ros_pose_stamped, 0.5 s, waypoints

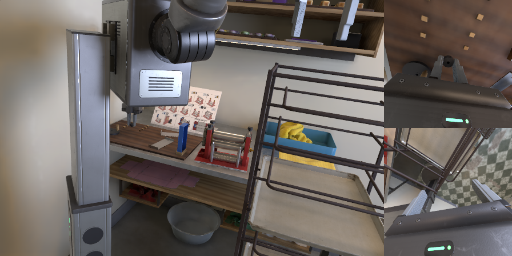R 300 -413 1451, 0 0 -100, 0 -100 0, 110. L 220 689 881, 0 0 -100, 73 -68 0, 24. Base. Camera -226 -862 1423, 46 83 -32, 89 -45 10
right_pose: {position: {x: 0.3004, y: -0.4132, z: 1.4505}, orientation: {x: 1.000, y: 0.000, z: 0.000, w: 0.000}}
right_gripper: {position: 0.1100}
left_pose: {position: {x: 0.2197, y: 0.6890, z: 0.8814}, orientation: {x: -0.916, y: -0.401, z: -0.002, w: 0.001}}
left_gripper: {position: 0.0238}
base: {forward: 0.0000, left: 0.0000, turn_left: 0.000}

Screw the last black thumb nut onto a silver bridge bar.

right_pose: {position: {x: 0.3002, y: -0.4141, z: 1.4504}, orientation: {x: 1.000, y: 0.000, z: 0.000, w: 0.000}}
left_pose: {position: {x: 0.3188, y: 0.5464, z: 0.9764}, orientation: {x: -0.785, y: -0.620, z: -0.003, w: 0.000}}
left_gripper: {position: 0.0001}
base: {forward: 0.0000, left: 0.0001, turn_left: 0.000}
